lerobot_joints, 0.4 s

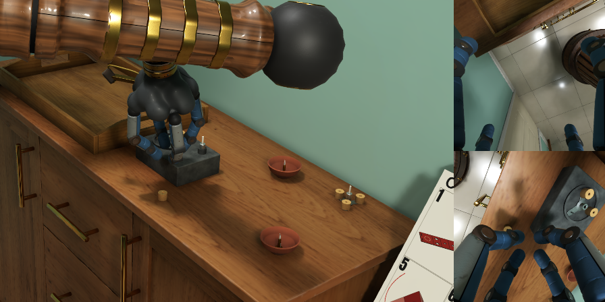R joints 33 83 -105 114 -116 73 -74, 629 -32 96, 22 9 -97, 92 -34 18, 28, tips 0 -24 178, 23 0 179, 0 24 179, -23 0 179. L joints -17 102 81 119 -102 -94 3, 476 555 366, 5 -3 -100, 26 -96 4, 195, tips 0 110 179, 110 0 179, 0 -110 179, -110 0 179. Torso joints 398. Camera -203 -1023 758, 63 63 -45, 73 -68 7
{"right_j1.pos": 33.4, "right_j2.pos": 83.3, "right_j3.pos": -105.5, "right_j4.pos": 114.3, "right_j5.pos": -115.7, "right_j6.pos": 72.5, "right_j7.pos": -74.1, "right_grip.pos": 14, "right_thumb_x.pos": 0.0, "right_thumb_y.pos": -24.0, "right_thumb_z.pos": 178.5, "right_index_x.pos": 23.4, "right_index_y.pos": -0.1, "right_index_z.pos": 178.7, "right_middle_x.pos": 0.0, "right_middle_y.pos": 23.8, "right_middle_z.pos": 178.6, "right_ring_x.pos": -23.4, "right_ring_y.pos": -0.1, "right_ring_z.pos": 178.7, "left_j1.pos": -17.0, "left_j2.pos": 102.1, "left_j3.pos": 81.1, "left_j4.pos": 118.8, "left_j5.pos": -102.2, "left_j6.pos": -94.2, "left_j7.pos": 2.5, "left_grip.pos": 100, "left_thumb_x.pos": 0.0, "left_thumb_y.pos": 109.8, "left_thumb_z.pos": 178.8, "left_index_x.pos": 109.9, "left_index_y.pos": 0.0, "left_index_z.pos": 178.8, "left_middle_x.pos": 0.0, "left_middle_y.pos": -109.9, "left_middle_z.pos": 178.8, "left_ring_x.pos": -109.9, "left_ring_y.pos": 0.0, "left_ring_z.pos": 178.8, "t1.pos": 397.8}

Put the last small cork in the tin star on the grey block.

{"right_j1.pos": 32.4, "right_j2.pos": 83.5, "right_j3.pos": -105.6, "right_j4.pos": 107.8, "right_j5.pos": -102.1, "right_j6.pos": 76.5, "right_j7.pos": -82.6, "right_grip.pos": 15, "right_thumb_x.pos": 0.0, "right_thumb_y.pos": -24.1, "right_thumb_z.pos": 178.5, "right_index_x.pos": 23.5, "right_index_y.pos": 0.1, "right_index_z.pos": 178.9, "right_middle_x.pos": 0.0, "right_middle_y.pos": 24.0, "right_middle_z.pos": 178.6, "right_ring_x.pos": -23.4, "right_ring_y.pos": 0.1, "right_ring_z.pos": 178.9, "left_j1.pos": -17.0, "left_j2.pos": 102.1, "left_j3.pos": 81.0, "left_j4.pos": 118.8, "left_j5.pos": -102.2, "left_j6.pos": -94.1, "left_j7.pos": 2.5, "left_grip.pos": 100, "left_thumb_x.pos": 0.0, "left_thumb_y.pos": 109.8, "left_thumb_z.pos": 178.8, "left_index_x.pos": 109.9, "left_index_y.pos": 0.0, "left_index_z.pos": 178.8, "left_middle_x.pos": 0.0, "left_middle_y.pos": -109.9, "left_middle_z.pos": 178.8, "left_ring_x.pos": -109.9, "left_ring_y.pos": 0.0, "left_ring_z.pos": 178.8, "t1.pos": 397.8}
